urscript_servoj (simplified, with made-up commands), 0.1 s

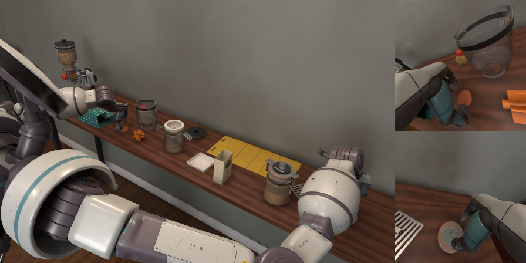R joints 81 68 -32 75 50 -72 36, 792 -753 84, -1 1 -100, 80 -61 -1, 35, tips 22 20 153, 22 96 154, 9 54 93. L joints 90 61 -59 111 41 -84 72, 762 369 31, -1 0 -100, -89 -46 0, 34, tips 24 -21 139, 23 -96 141, 8 -55 93. Torso joints 340. Base. Camera -145 -691 834, 72 46 -53, 55 -84 2
right: servoj([1.4060, 1.1784, -0.5665, 1.3022, 0.8717, -1.2531, 0.6227])
right: rq_move(180)
right: set_thumb([0.022, 0.020, 0.153])
right: set_index([0.022, 0.096, 0.154])
right: set_middle([0.009, 0.054, 0.093])
left: servoj([1.5646, 1.0718, -1.0319, 1.9326, 0.7125, -1.4719, 1.2547])
left: rq_move(182)
left: set_thumb([0.024, -0.021, 0.139])
left: set_index([0.023, -0.096, 0.141])
left: set_middle([0.008, -0.055, 0.093])
set_torso([0.340])
set_base([0.000, 0.000, 0.0000])

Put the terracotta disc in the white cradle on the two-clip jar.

right: servoj([1.4028, 1.1801, -0.5675, 1.3045, 0.8672, -1.2490, 0.6243])
left: servoj([1.5633, 1.0700, -1.0322, 1.9311, 0.7091, -1.4726, 1.2576])
left: set_thumb([0.024, -0.020, 0.139])
